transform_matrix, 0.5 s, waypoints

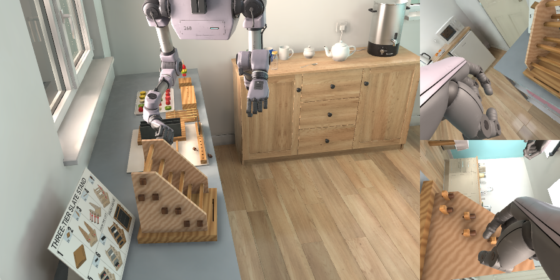R 405 -122 194, 83 5 -55, 20 90 38, 10, tips 15 28 125, 22 64 126, 5 44 75, -11 40 66, -27 38 60. L 401 276 377, 8 2 -100, -100 0 -8, 11, tips 15 -28 108, 22 -65 109, 5 -44 74, -11 -40 66, -27 -38 59. Base. Camera 1788 491 1083, -83 -24 -50, -24 97 -6
right matrix: -0.518 0.196 0.832 0.405 0.425 0.904 0.052 -0.122 -0.742 0.381 -0.552 0.194; gripper: 0.010; thumb: 0.015 0.028 0.125; index: 0.022 0.064 0.126; middle: 0.005 0.044 0.075; ring: -0.011 0.040 0.066; little: -0.027 0.038 0.060
left matrix: 0.000 -0.997 0.079 0.401 -1.000 0.002 0.019 0.276 -0.019 -0.079 -0.997 0.377; gripper: 0.011; thumb: 0.015 -0.028 0.108; index: 0.022 -0.065 0.109; middle: 0.005 -0.044 0.074; ring: -0.011 -0.040 0.066; little: -0.027 -0.038 0.059
base: 0.000 0.000 0.000

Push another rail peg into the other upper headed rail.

right matrix: -0.518 0.196 0.832 0.405 0.425 0.903 0.052 -0.122 -0.742 0.381 -0.552 0.194; thumb: 0.015 0.029 0.125; middle: 0.005 0.043 0.074
left matrix: -0.001 -0.997 0.079 0.401 -1.000 0.003 0.019 0.277 -0.020 -0.079 -0.997 0.377; gripper: 0.010; index: 0.022 -0.064 0.109; ring: -0.011 -0.040 0.065; little: -0.027 -0.037 0.058
base: -0.015 0.046 -0.117
